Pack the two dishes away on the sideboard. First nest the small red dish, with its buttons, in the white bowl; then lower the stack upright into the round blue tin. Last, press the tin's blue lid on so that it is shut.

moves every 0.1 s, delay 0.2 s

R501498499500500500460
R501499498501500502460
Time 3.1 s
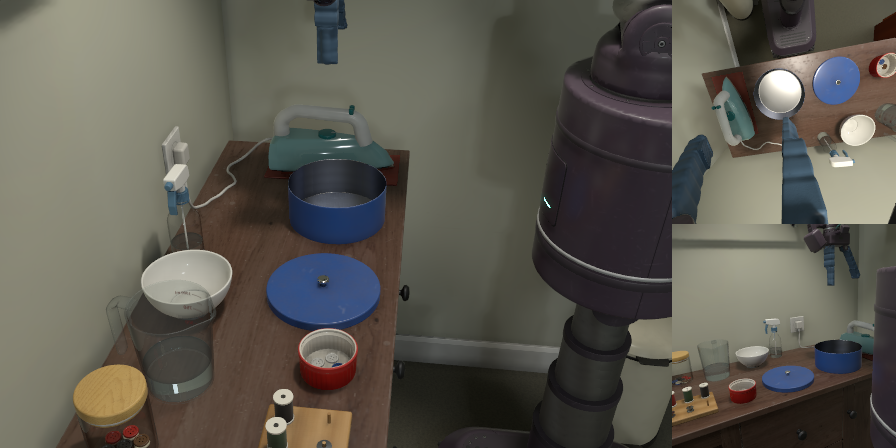C534 R493612549500600500490500400116e536494536

R501500497502499505460
R500500496504497509460
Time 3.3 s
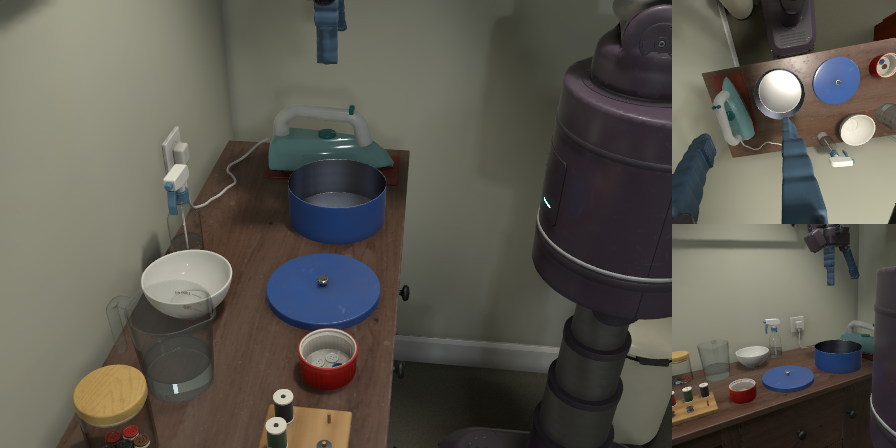C534 R492612549499600501490501400104e536494536

R497499497505497514460
R499502494505496515470
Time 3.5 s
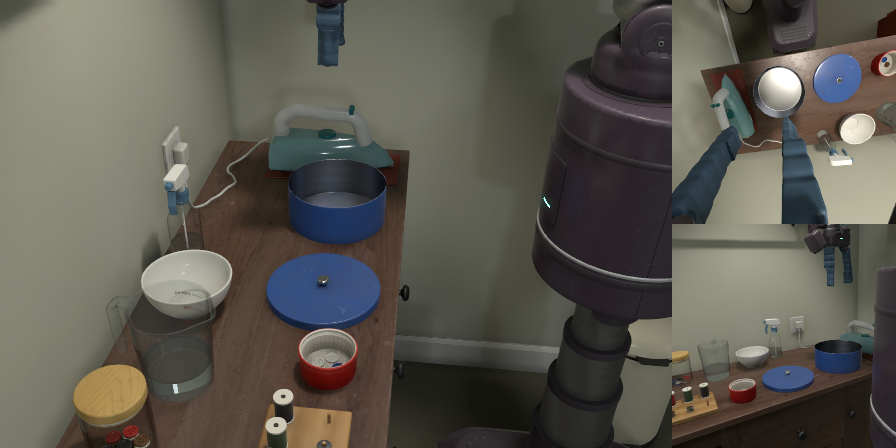C534 R492612549494600503491502400065e538493535

R500502491505494515500
R502508480503490511500
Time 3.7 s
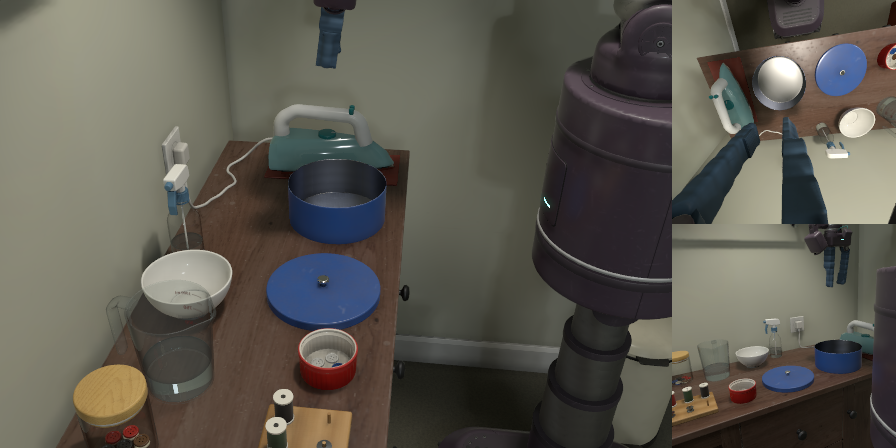C534 R492613548484598506494506400033e542491533

R504517466500485505500
R505523456499483501500
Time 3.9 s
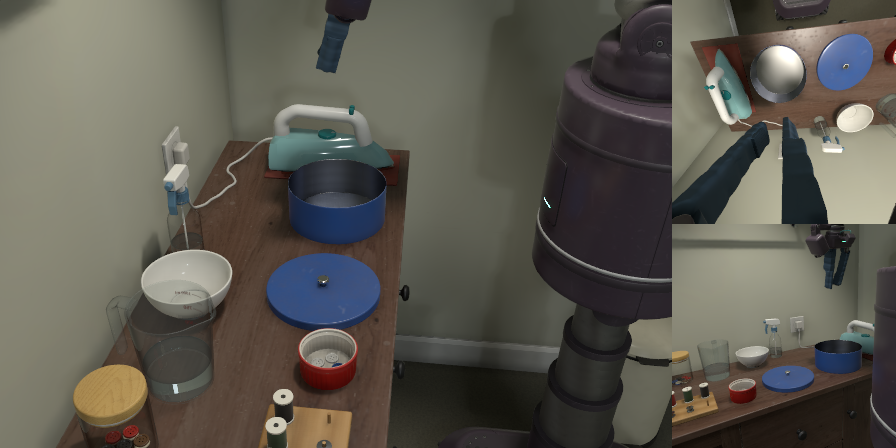C534 R492614545473596509499509400026e547491530

R507526451498485500500
R509526450498486500500
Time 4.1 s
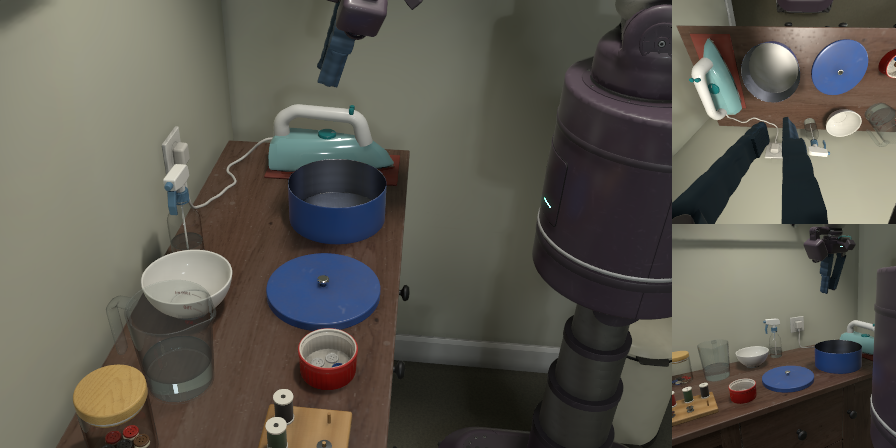C534 R493619537470595506510510401026e548492528

R508526451498486500500
R509527451498485499500
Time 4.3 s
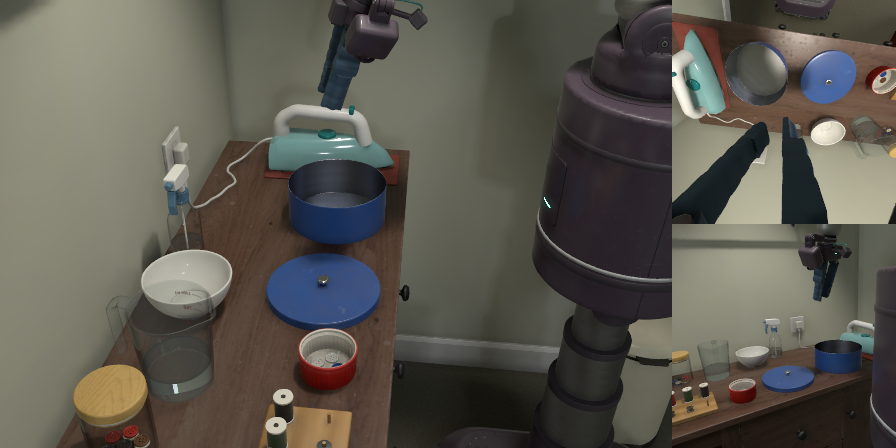C534 R495625527470595503521509403026e546496524

R508527451498483500500
R508527451498482500500
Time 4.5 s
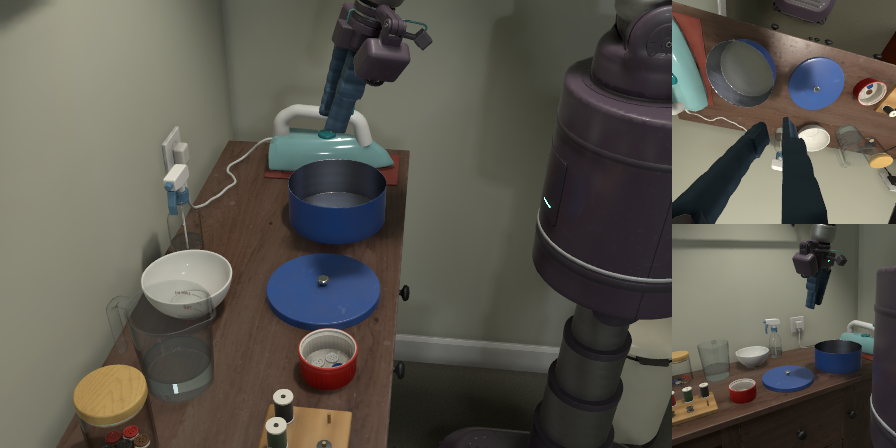C534 R497631516470595499531509405026e543499519

R508527450497482500500
R509527451497482500500
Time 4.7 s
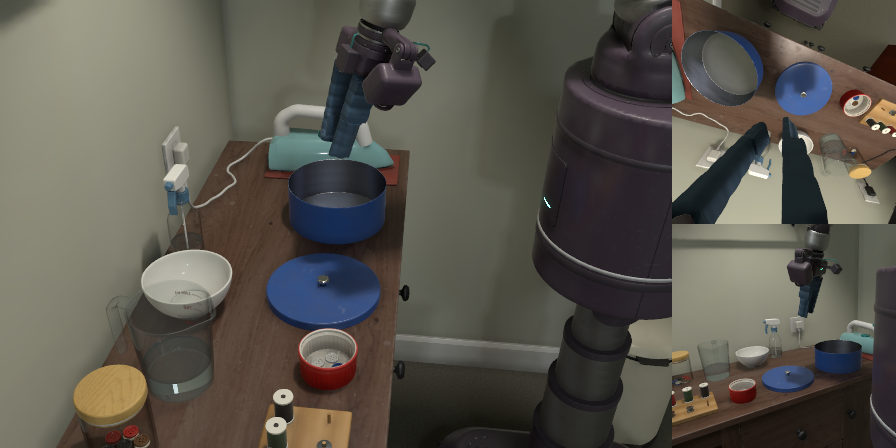C534 R498637505471596495543509410026e539504513

R510527451498482500500
R510527451498483500500
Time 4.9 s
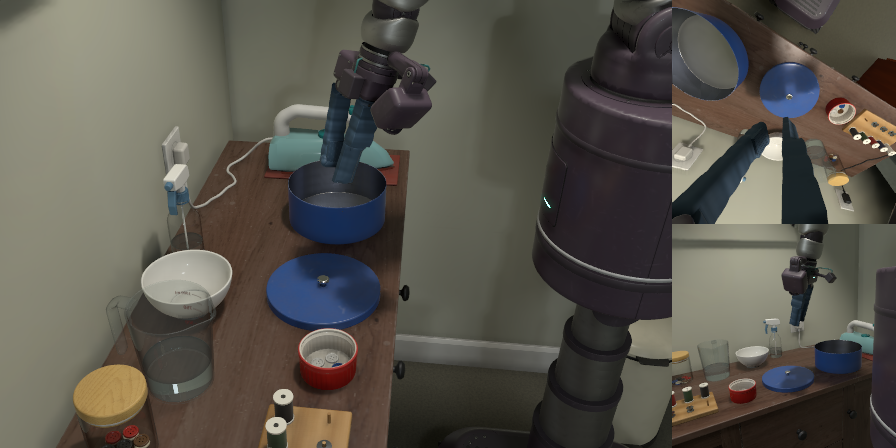C534 R500643495472596490555508417026e535509508

R509527451498483500500
R509527451498484500500
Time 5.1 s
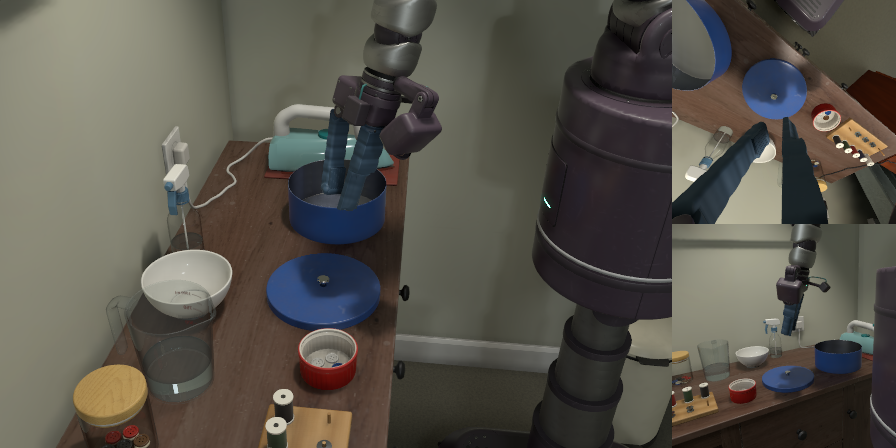C534 R502650484474596487565507425026e532514501

R510526452498486500500e486529473
R510527452498486500500
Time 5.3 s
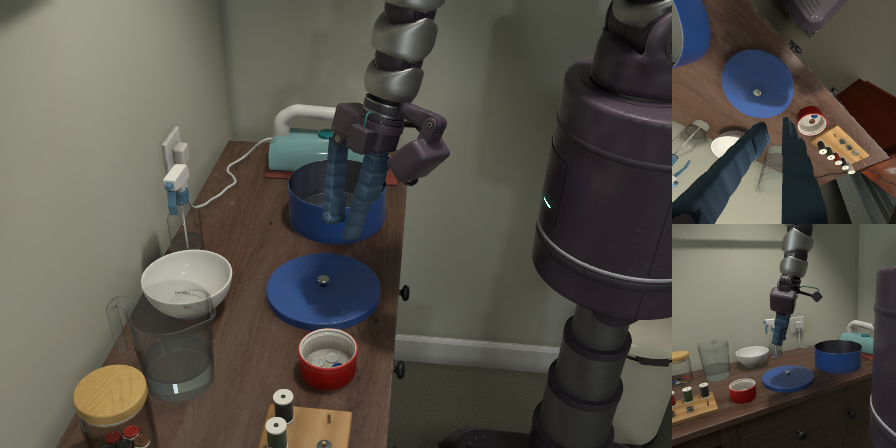C534 R503656473476596483574507433026e528520494

R508526453498485500500
R507523457498484500500
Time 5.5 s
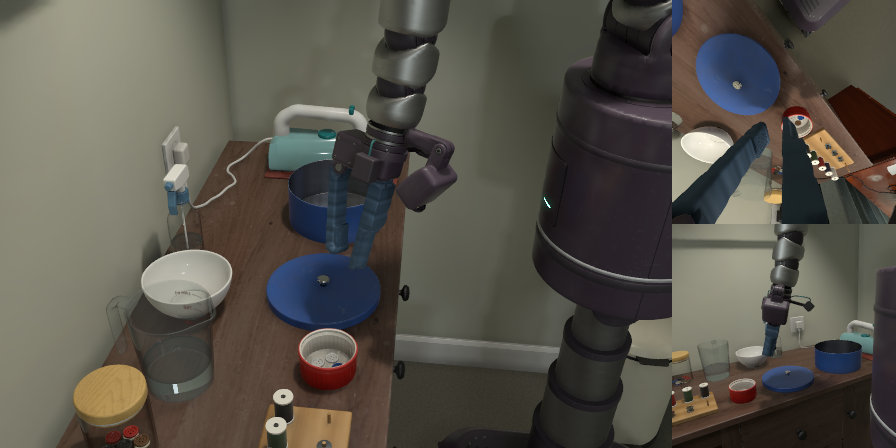C534 R506662463479596480581506441026e526526486

R507520464498484500500
R506513475498487501500
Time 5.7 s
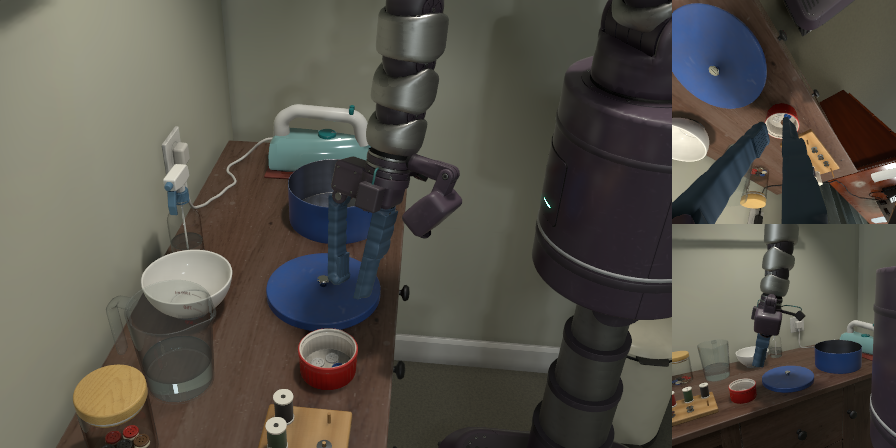C534 R507668452482596478587505451026e523532478

R504508485498490501500
R501503493498494500500
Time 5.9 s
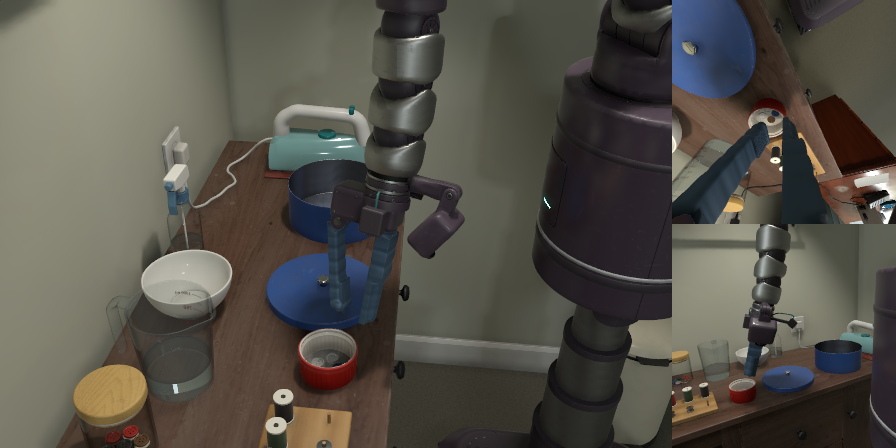C534 R509672445485596475592505461026e522537474

R500500498
hold
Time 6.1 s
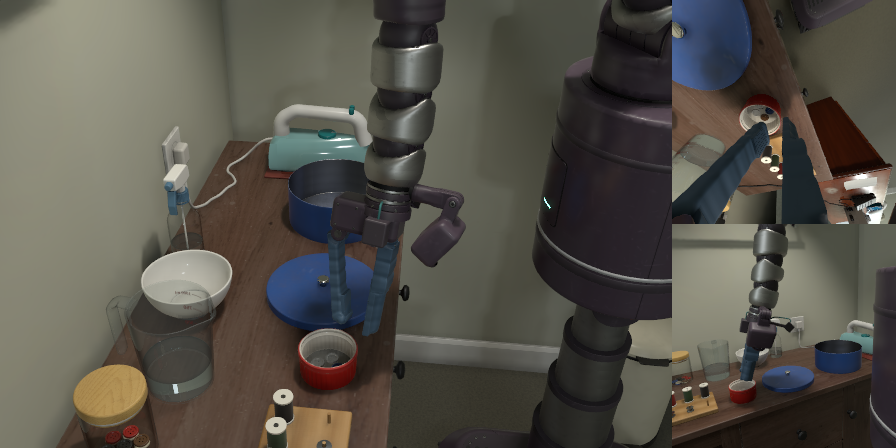C534 R509674442486595473594504467026e521540472

hold
hold
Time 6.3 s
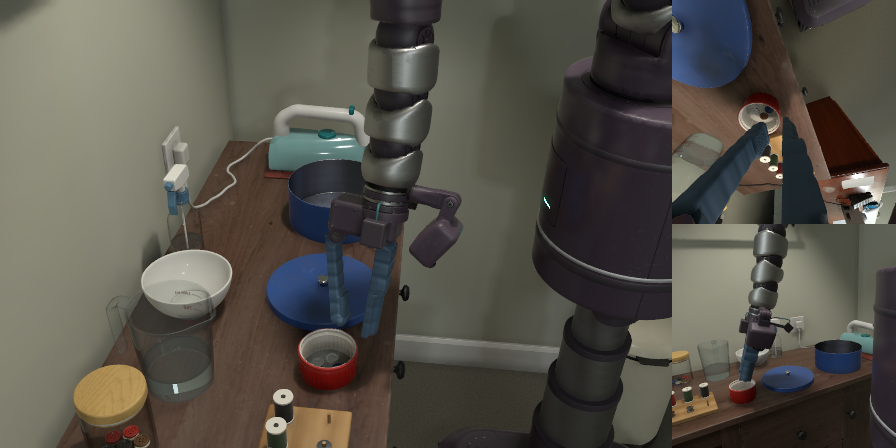C534 R509674442487595472595504468026e520540473

hold
R501498501
R502497501
R502497501
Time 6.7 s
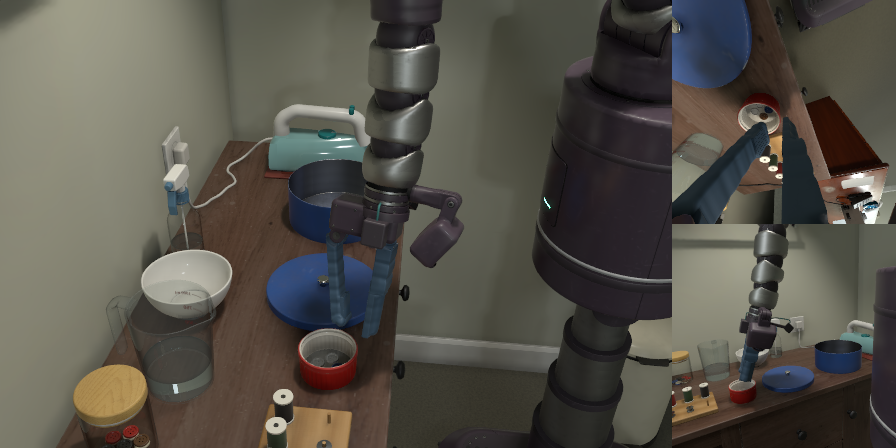C534 R509674442487595472595504468026e520541474

hold
hold
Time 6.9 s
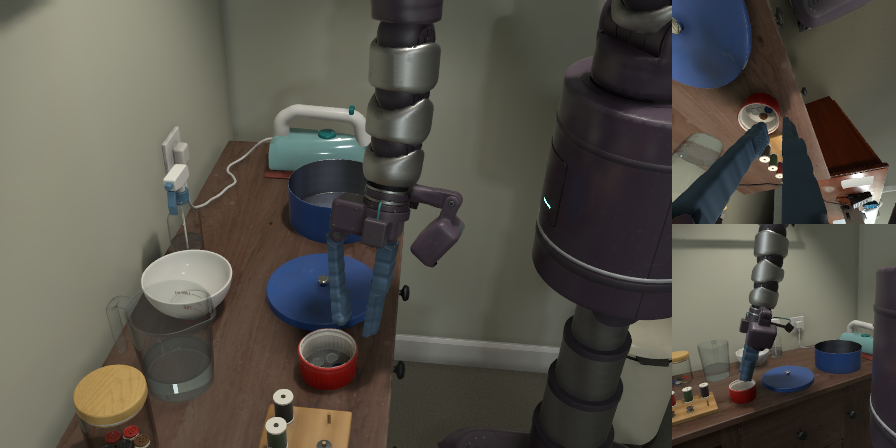C534 R510674442487595472595504468026e520540474

R499507500
R498516498
R497521497
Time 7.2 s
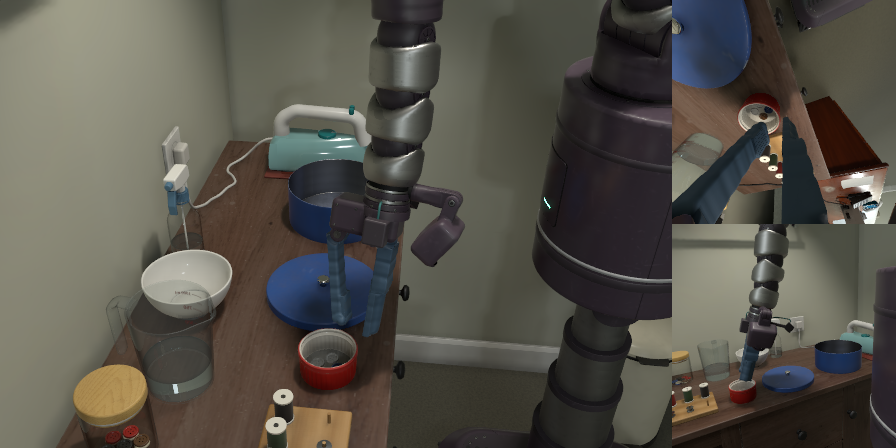C534 R510674442487595472595504468026e520540474

R497523497
R496521497
